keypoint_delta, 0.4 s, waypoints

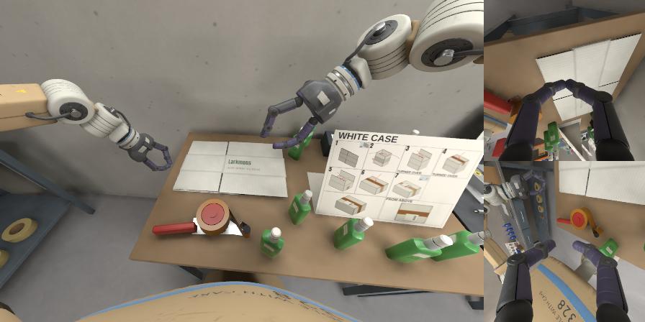R 70 243 285, -70 71 -12, 72 69 -7, 27, tips 0 -23 146, 0 21 146. L -274 454 388, 35 92 17, 16 -24 96, 0, tips 0 9 144, 0 -4 144. Base. Head 4 48. Camera 565, 0 75 66, 100 0 0

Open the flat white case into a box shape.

R524532507496495555482489497t500500500i500501500 L499505509497498510496502498t500502501i500493503 B500500500
